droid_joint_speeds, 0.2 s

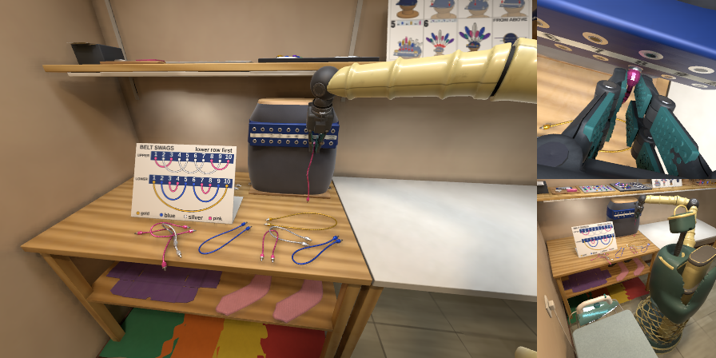R joints 148 42 46 99 -72 -73 59, 787 -295 1073, 40 -12 -91, -28 -96 0, 12. Torso joints 413. Head -9 28. Camera 139 -15 1290, 87 -14 -47, -16 -99 0

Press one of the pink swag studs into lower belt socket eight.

[0.02, 0.01, 0.00, 0.02, 0.00, 0.00, 0.01, 0.76, 0.000, 0.00, 0.00]
